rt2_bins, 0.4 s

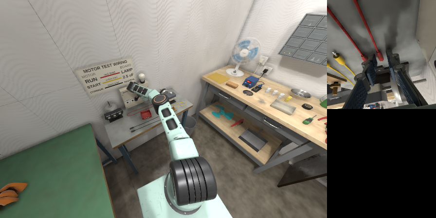R 734 -144 24, 7 -62 -78, 99 11 0, 24. Camera -7 101 715, 64 -29 -72, -42 -91 0

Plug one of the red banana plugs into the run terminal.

0 128 128 128 128 129 128 229
